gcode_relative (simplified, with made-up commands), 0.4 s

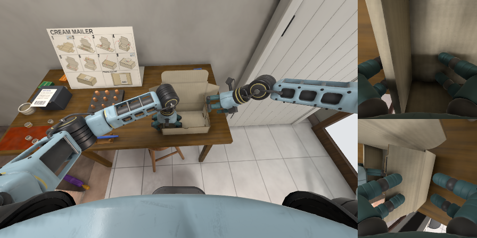R 479 -147 99, 24 53 -82, 22 -85 -48, 40, tips 19 -28 113, 19 29 113, -19 28 113, -19 -28 113. L 434 59 10, 2 9 -100, 5 -99 -9, 60, tips 18 38 120, 19 -38 120, -19 -38 120, -19 38 120. Base. Head 0 58. Camera 118 -1 581, 53 0 -85, 0 -100 0

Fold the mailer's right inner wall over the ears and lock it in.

T1 G91 G1 X-2.5 Y13.5 Z-15.5 A-21.0 B-2.8 C-6.8 S40.5
T1 M100 (ring) 0.0 -1.1 0.5
T2 G91 G1 X0.0 Y0.0 Z0.0 A0.0 B0.0 C0.0 S58.8
